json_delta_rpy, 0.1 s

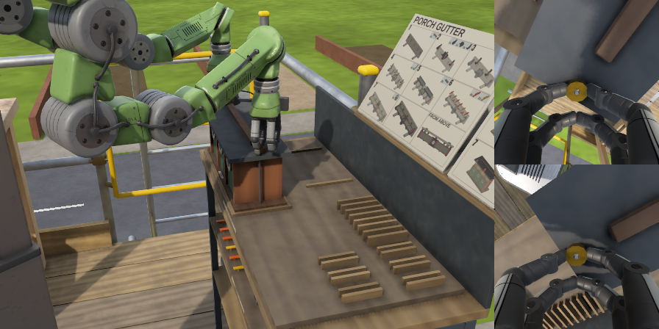R 496 -215 190, 0 0 -100, 87 50 0, 17, tips 18 -16 145, 18 17 145, -18 5 140, -18 -4 140. L 695 153 191, 0 0 -100, -100 0 0, 17, tips 19 16 145, 18 -17 145, -18 -4 140, -18 5 140. Base. Camera -339 -980 685, 64 64 -43, 70 -72 -2

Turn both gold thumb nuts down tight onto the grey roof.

{"right": {"position": {"x": -2.2, "y": -0.4, "z": -0.1}, "rotation": {"roll": 0.1, "pitch": 0.0, "yaw": -7.0}, "grip": 0.02}, "left": {"position": {"x": 2.0, "y": -1.3, "z": 0.1}, "rotation": {"roll": 0.1, "pitch": 0.2, "yaw": -6.9}, "grip": 0.02, "thumb": {"thumb_x": 0.8, "thumb_y": -0.1, "thumb_z": 1.0}, "index": {"index_x": 0.0, "index_y": -1.0, "index_z": 1.0}, "middle": {"middle_x": 0.0, "middle_y": -0.9, "middle_z": 1.2}}}
